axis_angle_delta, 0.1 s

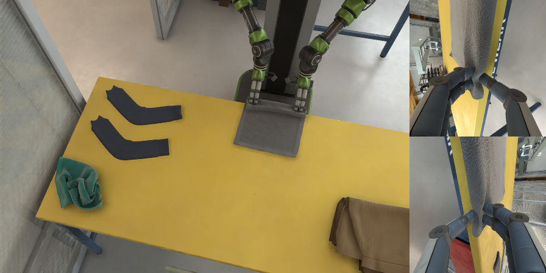R 393 -94 814, 87 0 -50, 50 -1 87, 5, tips 0 -8 145, 12 15 148, -12 12 148. L 393 109 815, 87 0 -49, -49 0 -87, 3, tips 0 10 146, 12 -11 148, -12 -10 147. Base. Camera 1405 -36 2328, -45 -14 -88, -23 97 -3

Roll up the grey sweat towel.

right position: -0.1 0.0 -0.1; rotation: -0.16 0.97 -0.20 0.3; gripper: 0.0; thumb: 0.0 1.6 -0.8; index: 0.0 -1.6 -0.7; middle: 0.0 -1.6 -0.7
left position: -0.1 0.0 -0.1; rotation: 0.00 1.00 0.08 0.2; gripper: 0.0; thumb: 0.0 -1.7 -0.8; index: 0.0 1.5 -0.6; middle: 0.0 1.4 -0.6
base: 0.0 0.0 0.0
